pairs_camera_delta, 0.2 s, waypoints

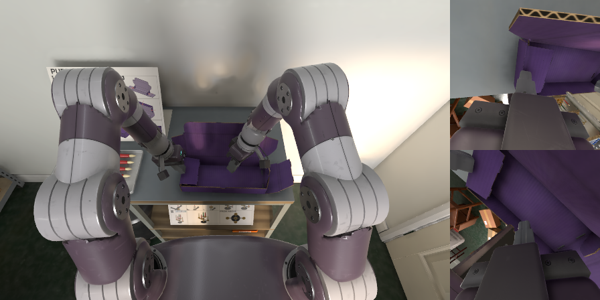R 24 63 777, -34 64 69, 63 -38 67, 0. L -157 69 805, 27 50 82, 96 -11 -25, 0. Base. Head 0 55. Camera 770, 0 -57 -82

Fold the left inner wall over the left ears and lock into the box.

R: position x=-49 y=-2 z=+5 rotation rx=-6.1 ry=+3.1 rz=+17.4 grip=+1 | L: position x=+2 y=+3 z=+6 rotation rx=+0.4 ry=+0.1 rz=-0.3 | base forward=+0 left=+0 turn_left=+0.0 | head pan=+0.0 tilt=+0.1
